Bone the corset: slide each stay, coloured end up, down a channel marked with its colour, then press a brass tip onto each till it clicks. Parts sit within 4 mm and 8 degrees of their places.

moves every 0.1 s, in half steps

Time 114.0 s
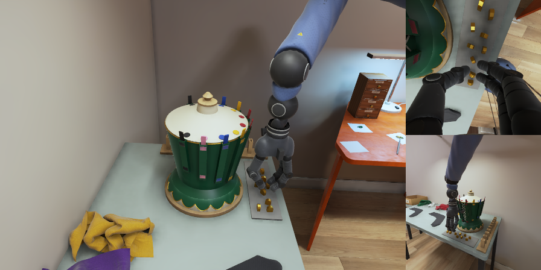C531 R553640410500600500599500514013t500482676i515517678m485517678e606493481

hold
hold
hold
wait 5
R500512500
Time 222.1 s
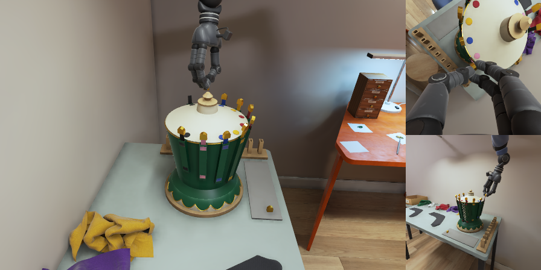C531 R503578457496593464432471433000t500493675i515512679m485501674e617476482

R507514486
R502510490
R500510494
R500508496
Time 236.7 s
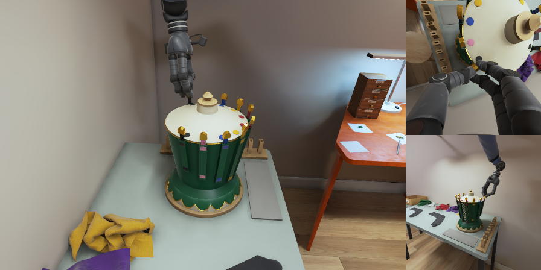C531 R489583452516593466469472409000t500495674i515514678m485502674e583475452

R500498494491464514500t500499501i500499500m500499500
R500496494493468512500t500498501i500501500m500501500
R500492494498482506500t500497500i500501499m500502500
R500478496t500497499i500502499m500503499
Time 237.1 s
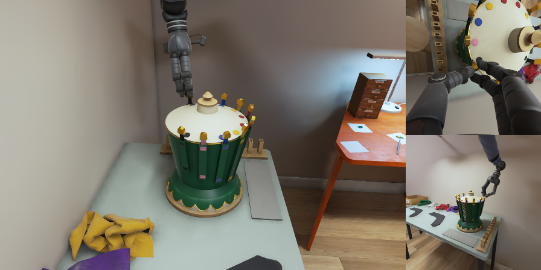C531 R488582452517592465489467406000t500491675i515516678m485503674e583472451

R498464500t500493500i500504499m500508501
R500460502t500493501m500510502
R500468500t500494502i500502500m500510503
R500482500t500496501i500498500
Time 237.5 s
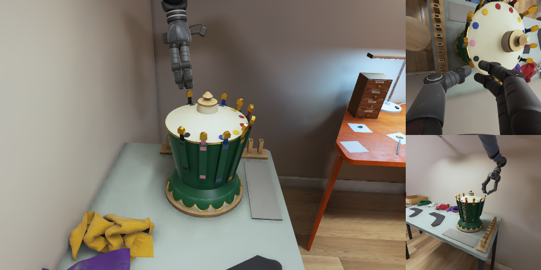C531 R488575453516592465489467406010t500484676i515520678m485513676e583469448

Rt500497501m500504502
hold
Rm500502501
hold
Rt500489504i500510504m500511504
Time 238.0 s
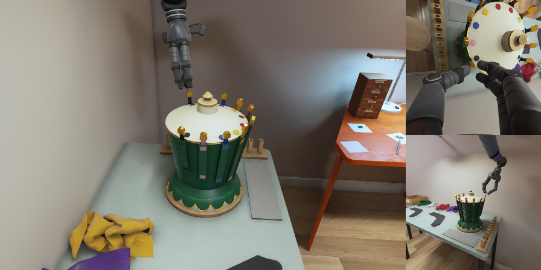C531 R488575453517592466489467406012t500482676i515517678m485517678e583468448

Rt500470507i500534507m500535507
Rt500443504i500555504m500552504
Rt500437496i500556497m500561496
Rt500456493i500543493m500544493
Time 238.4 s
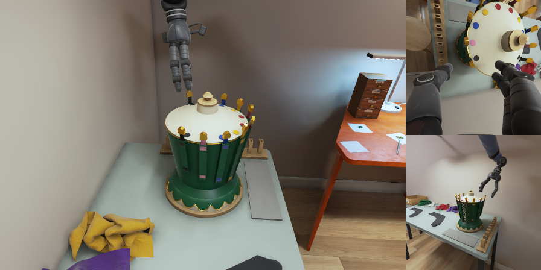C531 R488575453517592466489467406115t500429683i515567684m485566684e583468448

Rt500478494
hold
Rt500498499
R500496496502498500500t500504500i500496500m500497500
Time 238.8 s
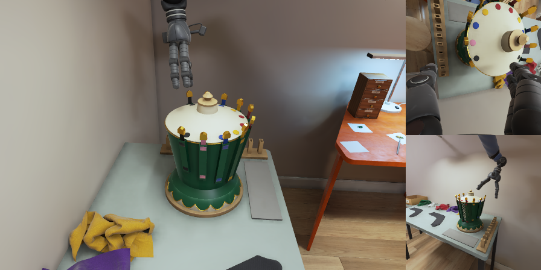C531 R488575453517592466489467406152t500408677i515590678m485590678e583468448

R496486500506494504500t500512500i500488500m500488500
R490474504512486511500t500511500
R488460503523472519500t500510499i500490499m500490499
R490454502533460528500t500507499i500489499m500490499e534452506
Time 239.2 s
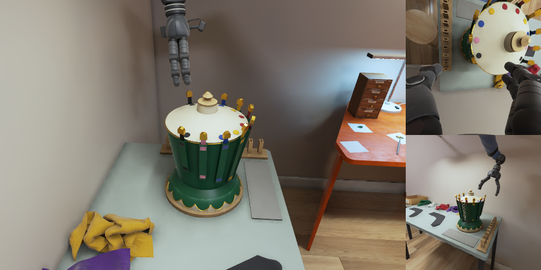C531 R486571455513596475502475403134t500421677i515577678m485577679e585462446

R484462507539456528500t500506500i500489500m500489500e533466514
R477484517541458524500t500506500i500488500m500488500e520484509
R477512513537462518500t500507500i500487500m500488500e508500508
R484528503529468513500t500508500i500488500m500488500e505508512
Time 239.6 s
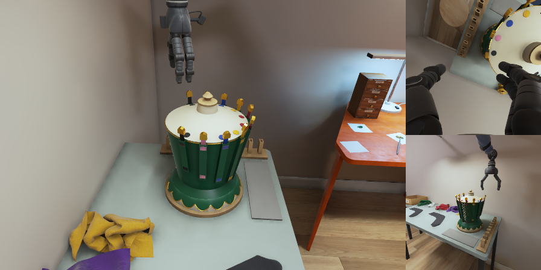C531 R481568458499600504534504406111t500429677i515562678m485563678e591456449

R494528500520480509500t500508500i500488500m500488500e502510510
R500518496510490504500t500508500i500488499m500488500
R502508494t500509500i500488495m500488497
Rt500509499i500488489m500488491
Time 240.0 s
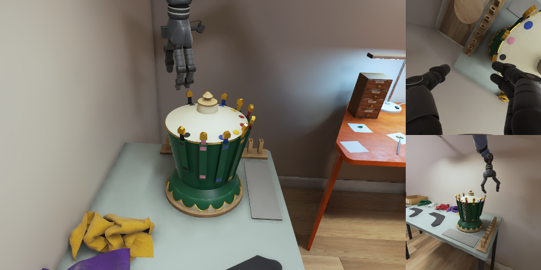C531 R480572459494599513543514411087t500439677i515547676m485549677e593457450

Rt500510500i500486484m500487485
Rt500510500i500488487m500488485
Rt500512494i500489493m500489491
Rt500512489i500491498m500490496
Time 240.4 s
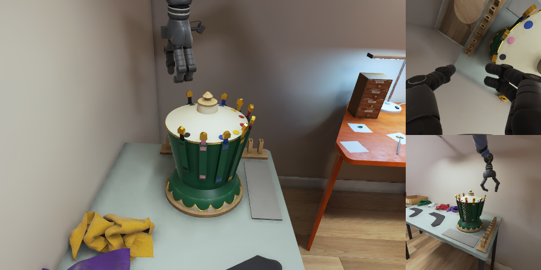C531 R480573459494599513543514411057t500452676i515531661m485532661e593457450

Rt500512485i500494500m500494499
Rt500512488i500495500m500494500
Rt500510492m500496500
Rt500507497
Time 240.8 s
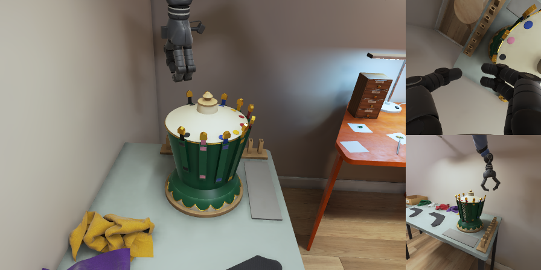C531 R480573459494599513543514411034t500468659i515524660m485525660e593457450

Rt500505499
Rt500505500
R506502498
R518512503t500505499i500498499m500497499
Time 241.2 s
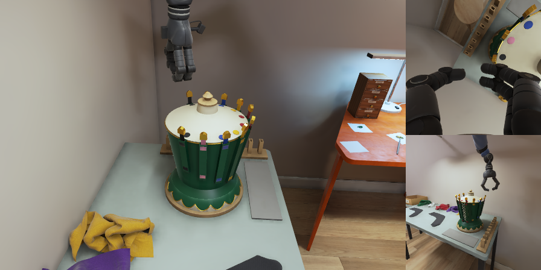C531 R481573459494599513543514411027t500474659i515523660m485523660e593457451

R528522507t500501500i500501500m500500499
R528534505i500501500m500501500e512536541
R522538501i500501500e506548542
R512536497
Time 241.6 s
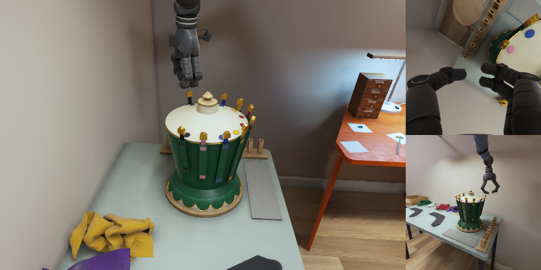C531 R486580460494599513543514411026t500475659i515524660m485523660e596462458

R504524494
R500514490
R502508492
R502510496
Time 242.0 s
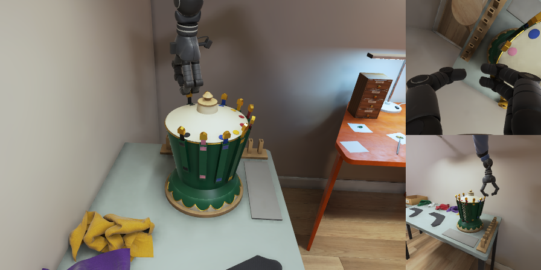C531 R486584459494599513543514411026t500475659i515523659m485523660e596464459

R502514498
R502518496
R502522496i500502502
R502524496i500503503
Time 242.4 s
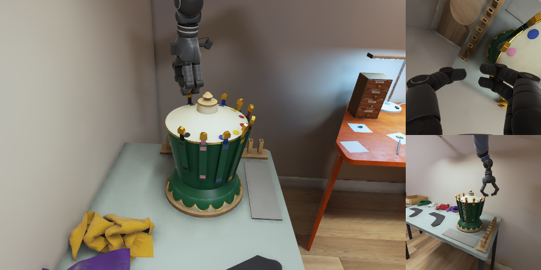C531 R487584459495599511543513410024t500475659i515521658m485521658e595465460

R502526496m500503503
Ri500505504m500504504
Rm500505504
Ri500506504m500505504
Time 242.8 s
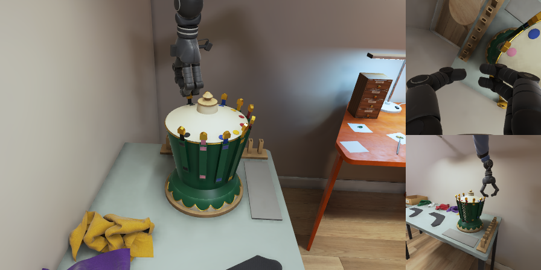C531 R487585459495599511543512410024t500475659i515521659m485521658e595466460

Ri500506504m500506504
R502514498i500507505m500506505
R500504500
R500496500m500506505
R500490500i500506503m500506504
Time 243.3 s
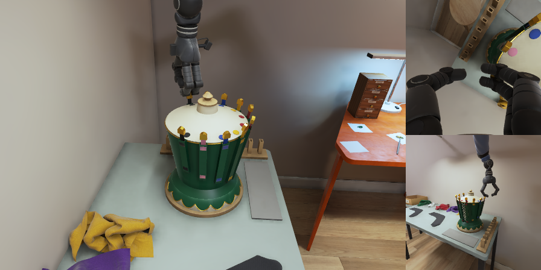C531 R486585460495599511543512410027t500475659i515524662m485524661e595466460

R502480498
R502466500m500502500
R508450496502496502500i500498498m500498498
R525438483500486504500i500496497m500496497e536462508
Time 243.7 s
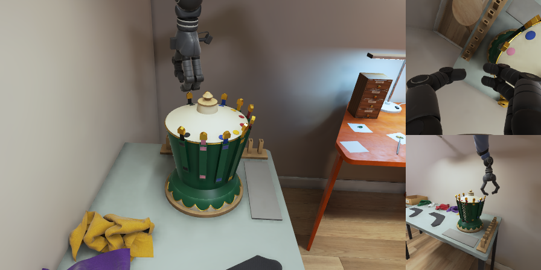C531 R487579460494599512543514411031t500474659i515528663m485527663e597462459

R550434466500468508500i500496497m500496497e567448525
R573438447499442512500e604444545
R589446432499424516500e627454560
R596458423501416520500e633466562
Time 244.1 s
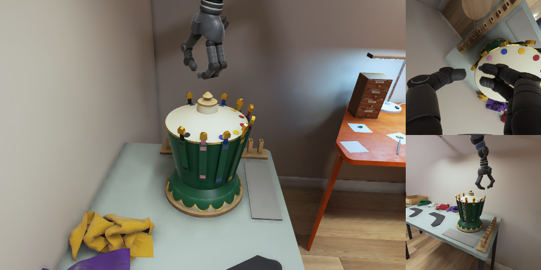C531 R500567450482598508571519433027t500474659i515524660m485524660e618450467

R594470418505414522500e631478560
R592482412509414524500e625492556
R586494412511420525500e612506551
R578504418511430525500e592514544
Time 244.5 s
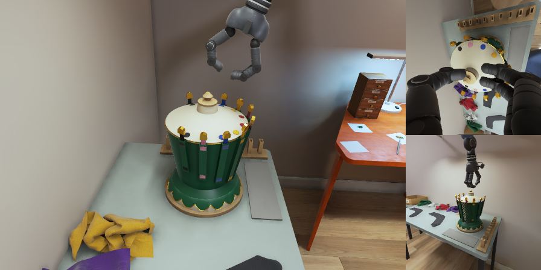C531 R519562433463593498592536486027t500474659i515524660m485524660e643446478

R564516427511442521500
R545532442507462514500
R526542459504478508500
R511536479502490502500
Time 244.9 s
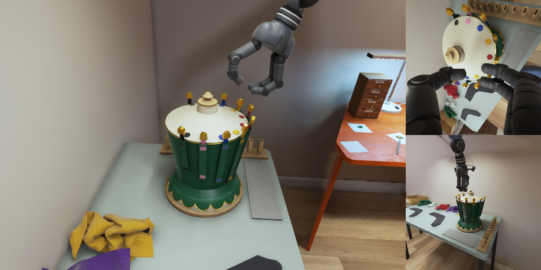C531 R529568421454588492587547516027t500475659i515524660m485524660e651449483

R503522488
R500510494
hold
hold
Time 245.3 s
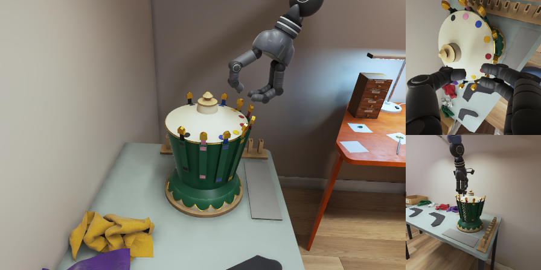C531 R529572420454588491587547517027t500475659i515524660m485524660e650451484

R500496496
hold
hold
hold
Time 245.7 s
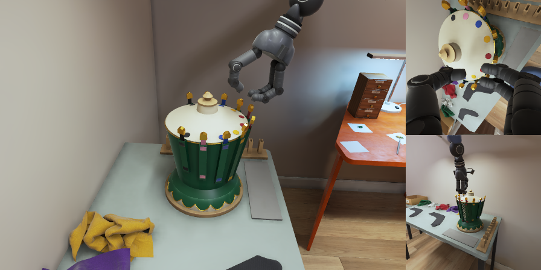C531 R529571420454589491587547517027t500475659i515524660m485524660e650451484

hold
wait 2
R496504510e506508506
R491512522500500502500e506516510
R491522524
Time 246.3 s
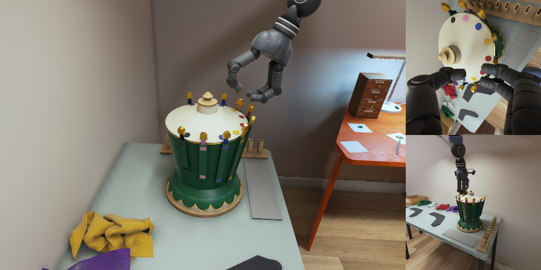C531 R528573423454588491587547517027t500475659i515524660m485524660e650452485

R491530520
R494528508
R494522500
R496514496
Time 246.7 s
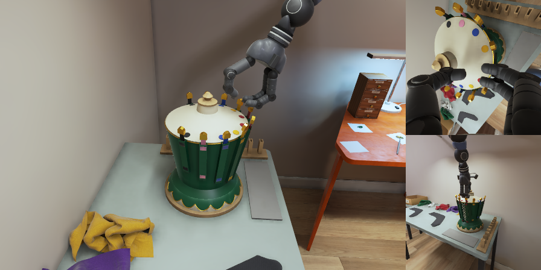C531 R526579426454588491587547517027t500475659i515524660m485524660e648456487

R498512496
R500510496
R500510496
R498514496
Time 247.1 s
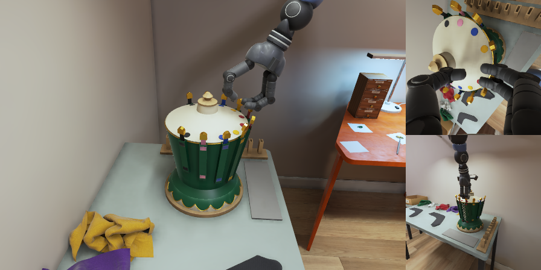C531 R526580425454588491587547517025t500475659i515522659m485522659e647457487

R496518496m500502502
R494520496i500503503m500504503
R494522498i500504503
R494522498i500505504m500506504
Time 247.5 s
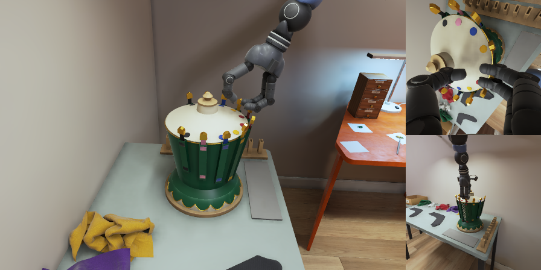C531 R526582425455589491587546517023t500475659i515521658m485520658e645458487

Ri500506504m500506504
Rm500507504
Ri500507505m500508505
R498514496i500507505
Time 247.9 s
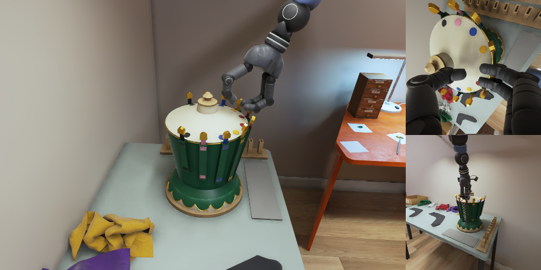C531 R526582425456589491588545517023t500475659i515521659m485521658e645458486

R498506496i500508505m500509505e512510509
R500498496
R502492496i500507504m500508504
R504484496
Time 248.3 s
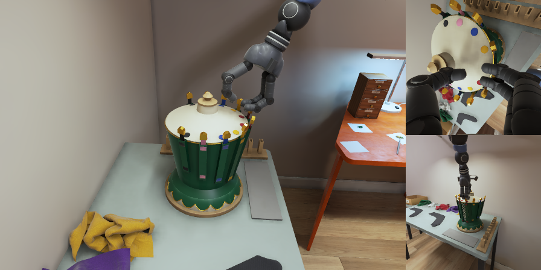C531 R526581425455589491587546517028t500475659i515525662m485525662e646457486

R508472496i500504501
R508456492500504502500i500500499m500500499
R505442476500524498500i500496497m500496497e493454472
R498434456498546494500i500495497m500495497e459436444
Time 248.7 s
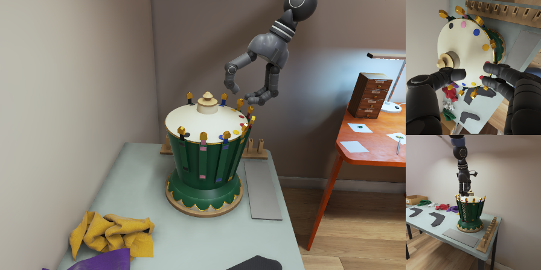C531 R527573424454588494588547511031t500474659i515528662m485528662e649452484

R487446437500560492500m500496498e423438428
R479462431502566494500e398450417
R475478431502568498500e382476422
R473492431502566500500e376484416
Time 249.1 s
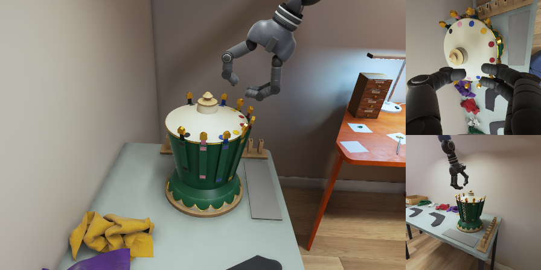C531 R524565414458590511587544476027t500474659i515524660m485524660e630441468

R475506435504562502500
R477520443504552504500
R480528453504540504500
R487530475502522502500
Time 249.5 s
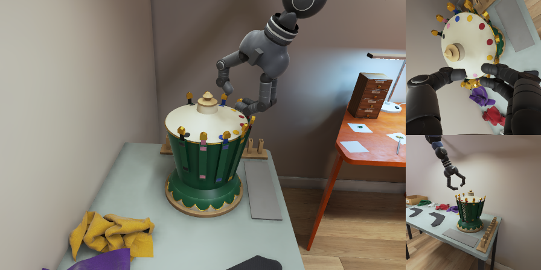C531 R519568401465589530567546442027t500474659i515524660m485524660e608439449

R494522492502508502500
R500512500
hold
hold
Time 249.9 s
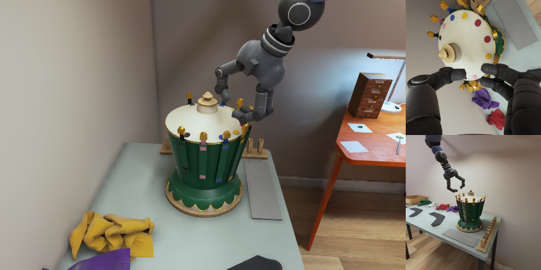C531 R518571401465588532565547440027t500474659i515524660m485524660e604440447

R498498494
hold
hold
hold
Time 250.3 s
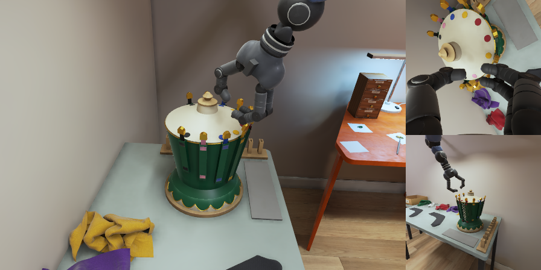C531 R518571400465588532565547440027t500474659i515524660m485524660e603440447

hold
R502498498
hold
hold
R502500498
